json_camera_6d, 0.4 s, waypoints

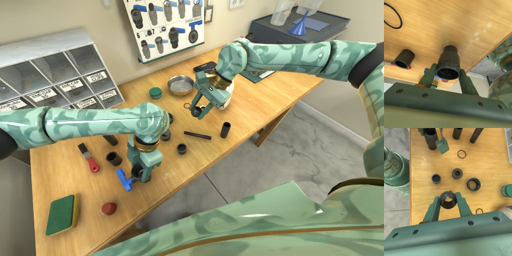R 17 -59 503, -49 64 60, -68 -71 20, 38. L -171 140 463, -34 77 54, 68 60 -43, 53. Base. Head -17 54. Camera 532, 0 -58 -81
{"right": {"position": [0.017, -0.059, 0.503], "rotation": [-0.555, 0.307, -0.773, -0.675, -0.709, 0.203], "gripper": 0.038}, "left": {"position": [-0.171, 0.140, 0.463], "rotation": [0.654, -0.223, 0.723, 0.677, 0.597, -0.429], "gripper": 0.053}, "base": [0.000, 0.000, 0.000], "head": [-0.301, 0.949]}

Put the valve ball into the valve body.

{"right": {"position": [0.017, -0.059, 0.503], "rotation": [-0.555, 0.307, -0.773, -0.675, -0.709, 0.204], "gripper": 0.034}, "left": {"position": [-0.171, 0.141, 0.463], "rotation": [0.654, -0.222, 0.723, 0.678, 0.597, -0.429], "gripper": 0.076}, "base": [0.000, 0.000, 0.000], "head": [-0.300, 0.949]}
